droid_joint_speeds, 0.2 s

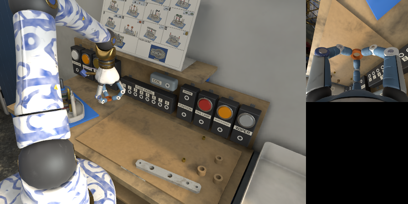R joints -55 34 -37 99 24 55 5, 478 218 154, 0 -1 -100, 100 6 0, 25, tips 0 -21 132, 17 10 132, -18 10 132. Torso joints 581. Base. Camera -125 -348 685, 72 43 -55, 54 -84 7

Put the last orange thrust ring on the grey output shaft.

[-0.24, 0.17, 0.09, -0.50, 0.02, 0.29, 0.56, 0.93, 0.000, 0.000, 0.000, 0.000, 0.000, 0.000, 0.000, 0.000, 0.000, 0.000, 0.000, 0.000, 0.00]
